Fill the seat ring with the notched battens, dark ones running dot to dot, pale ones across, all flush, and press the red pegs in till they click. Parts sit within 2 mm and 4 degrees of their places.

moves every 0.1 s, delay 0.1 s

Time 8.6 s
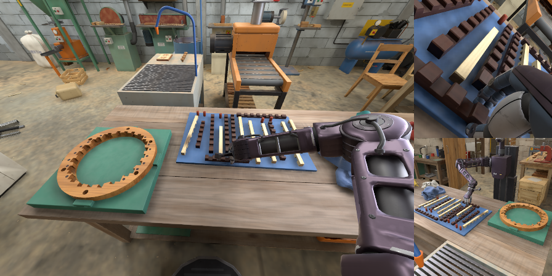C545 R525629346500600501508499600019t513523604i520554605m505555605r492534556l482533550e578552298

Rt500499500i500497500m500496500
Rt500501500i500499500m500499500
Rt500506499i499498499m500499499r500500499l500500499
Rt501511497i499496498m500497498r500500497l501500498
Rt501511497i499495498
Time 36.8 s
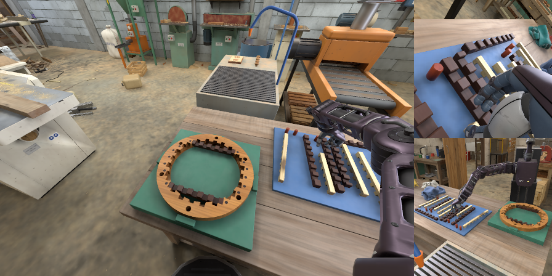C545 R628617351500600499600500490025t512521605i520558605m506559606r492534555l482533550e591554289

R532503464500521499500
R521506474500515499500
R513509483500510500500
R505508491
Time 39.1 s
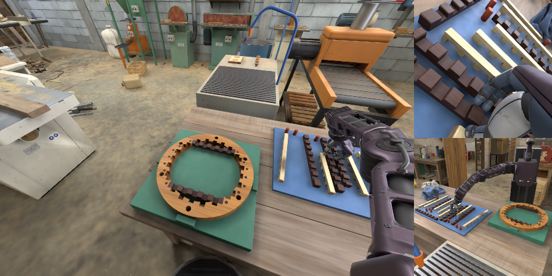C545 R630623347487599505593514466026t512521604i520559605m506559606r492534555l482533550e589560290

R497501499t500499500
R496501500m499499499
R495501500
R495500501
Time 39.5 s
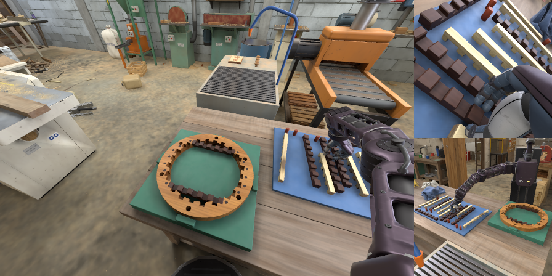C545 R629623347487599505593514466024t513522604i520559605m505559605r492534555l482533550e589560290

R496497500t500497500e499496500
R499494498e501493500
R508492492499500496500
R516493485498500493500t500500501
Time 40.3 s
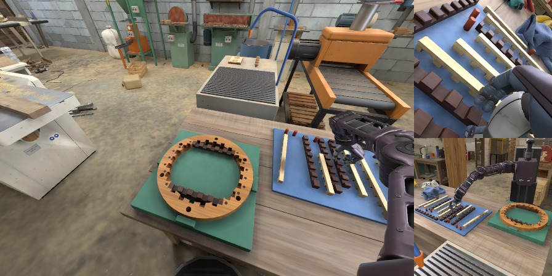C545 R638623339499600501594501466026t513520604i520559605m505558605r492534555l482533550e594558285

hold
hold
hold
R498501500
R498505500500499500500
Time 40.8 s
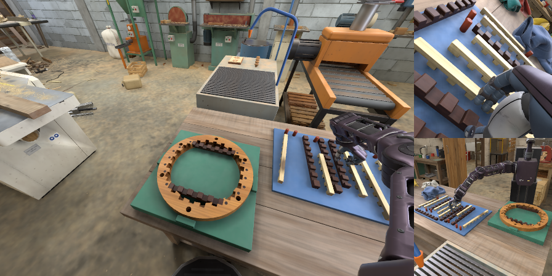C545 R638623339500600500594500466026t513520604i520559605m506558606r492534555l482533550e594558285

R498509500
R499511499
R499510499
R499507499t500505500i500496500m500494500
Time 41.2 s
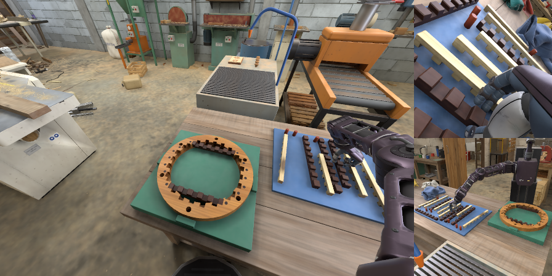C545 R638627339500600500594500467026t513520604i520559605m506558606r492534555l482533550e593561286

R499504499
Ri500495500m500494499
R499500499i500495500m500499499
Rt500499500i500495500
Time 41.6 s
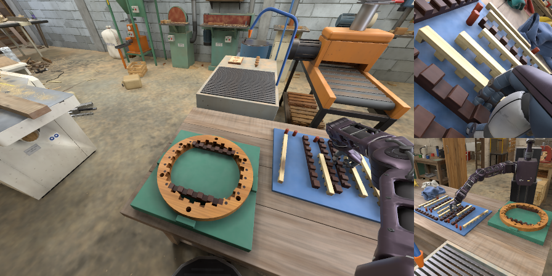C545 R638629339500600500594500467018t513523605i520554605m506554606r492534555l482533550e592562286

R500500499t500503499i499499499m499497499
R500499499t501509498i499498499m499495499r500500498l501500499
Rt501512497i499497499m500495499l501501498
Rr500500497
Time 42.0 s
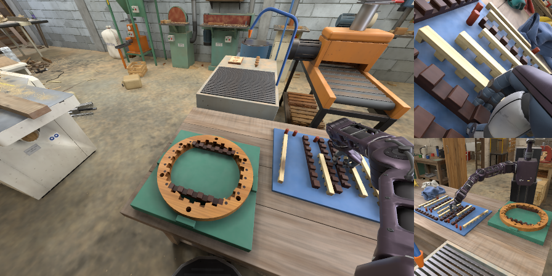C545 R638629339500600500594500467016t513524604i520553605m505553605r492534554l482533549e592562286

Ri499496499m500494498l501500498
Rt501509498r500500498l500500498
R500497499r500500498l500500498
R500494499
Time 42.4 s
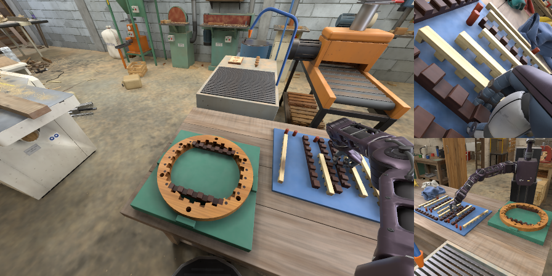C545 R638629339500600500594500467016t513524604i519553605m506553605r492534551l482533546e592562286

R499489499r499500498l500500498
R498486499
R499483499r500500498
R499482499
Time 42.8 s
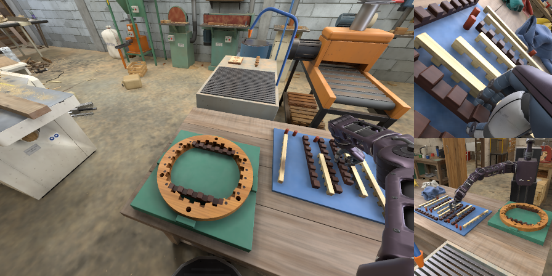C545 R638624339500600500594500467016t513524604i519553605m506552605r492533549l482533544e594559285

R499484499
R499488499
Rt499510498i500496499r500501499l500501499
hold
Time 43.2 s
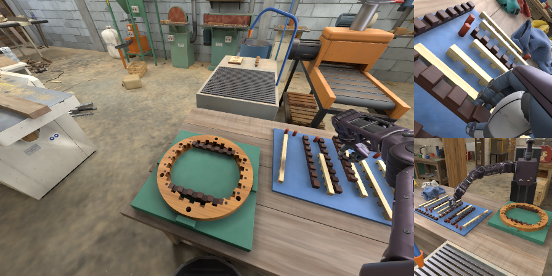C545 R638620339500600500594500467016t513524605i519553605m506552605r492534548l482534544e595557284

hold
hold
R493494503500498500500t501510497r499501499l500501499
R487490508500495500500
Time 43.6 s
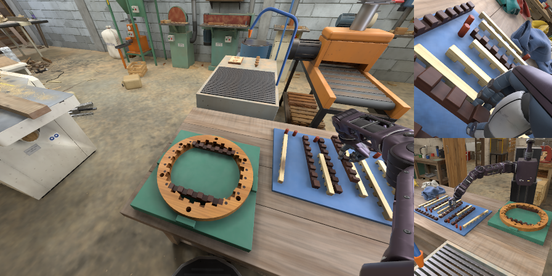C545 R638619340500600500595500467016t512524605i520553605m506552606r492535547l482535543e595556284

R477486514501491500500
R469487518501488500500e498488502
R459488521501484500500e497485502
R452490523501482500500e494485505
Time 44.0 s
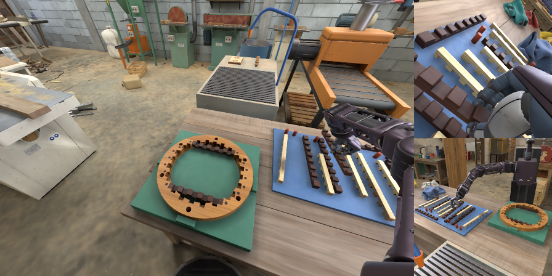C545 R627615347500600501598500482016t513524605i520553605m506552606r491535547l482535542e594552285

R447492520501480500500e496489504
R446494517501480500500e496491503
R444495512501479500500
R443496508501480500500
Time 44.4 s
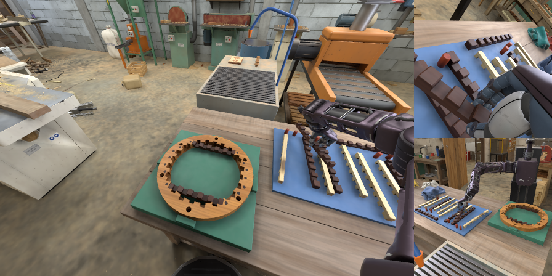C545 R606613354500600502600500510016t513524605i520553605m506552606r491535547l482535542e592547286

R442495504501480500500e496490502
R442495500501480501500e493484504
R441496495501480501500e492482504
R442496491500481501500
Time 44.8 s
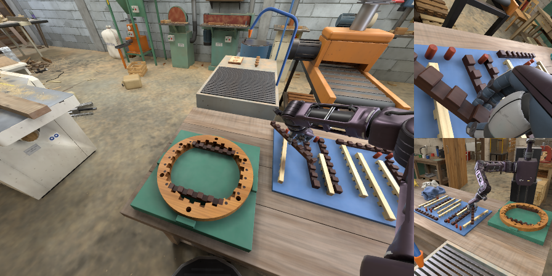C545 R584611355499600503593499536016t513524605i520553605m506552606r491535547l482535542e590542288

R442496487500482501500
R443496486500482501500e489487506
R443496482501483501500e486484507
R444496480501483500500e484485508
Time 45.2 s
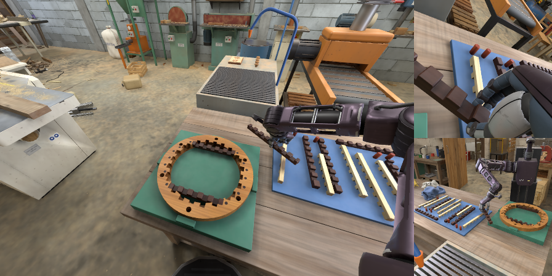C545 R562610350498600503582500558016t513524605i520553605m506552606r491535547l482535542e586537290

R445497477500484500500e484490509
R447498476500485501500e479485510
R448498474500485501500e475484511
R448499472500485501500e471483511
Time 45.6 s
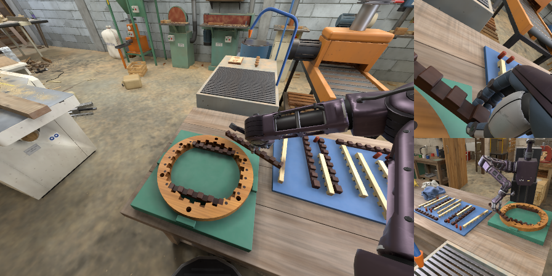C545 R541609341497600504568499574016t513524605i520553605m506552606r491535547l482535542e578532294

R448500470500485501500e468484511
R449500469500486501500e465485511
R450501469500487501500e460485511
R451502468500487501500e458489511
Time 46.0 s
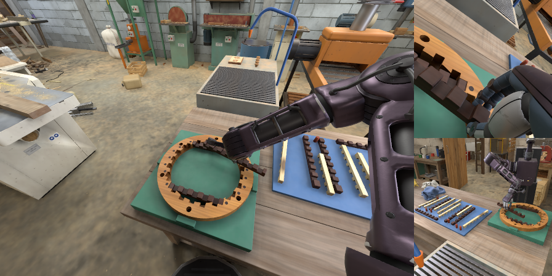C545 R521610329495600503552500585016t513524605i520553605m506552606r491535547l482535542e564525299

R452503466500487500500e454490509
R454504466500488500500e455495508
R459504469500489501500e455496504
R465505474500491501500e463500504
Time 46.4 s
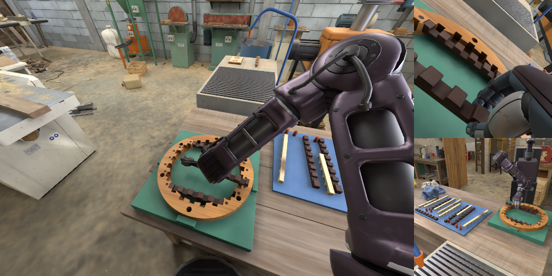C545 R503611317495600503538499593016t513524605i520553605m506552606r491535547l482535542e546523302

R475505481500493500500e473503503
R482506486499495500500e482506503
R491504492e491504502
Re497502501
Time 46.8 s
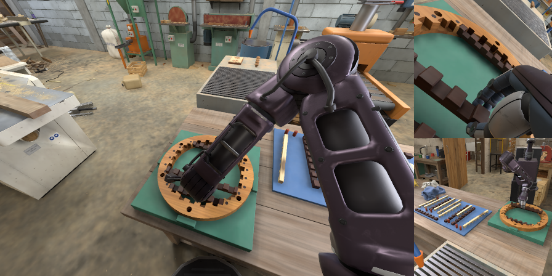C545 R496614311494600502531500595016t513524605i520553605m506552606r491535547l482535542e537524303

Rt500509497i500497499m499494497r500501500
hold
R499499500
R499501500501500500500
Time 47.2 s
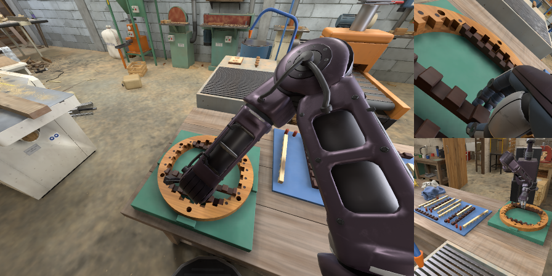C545 R496614311494600502531500595016t512524604i520553605m505552605r491536547l482535542e537525303

R498503500502499500500
R499505500502499500500
hold
R499502499
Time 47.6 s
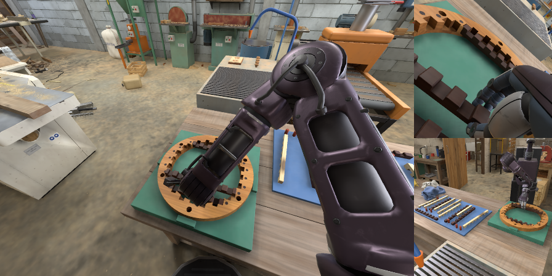C545 R496615311494600504530498595016t512524604i520553605m505552605r491536547l482535542e536526304

R499502499
R499503499
R499504499
R499503499
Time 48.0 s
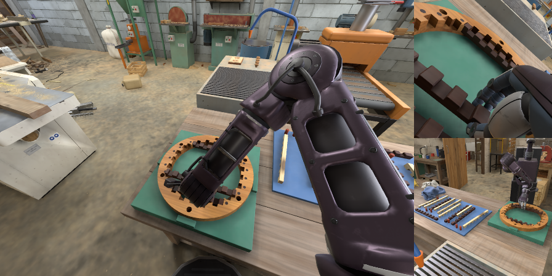C545 R495616311494600504530498595016t512524604i520553605m505552605r491536547l482535542e536527304

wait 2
R500500500
R500499500
R500498499501499500500
R500499499501498500500
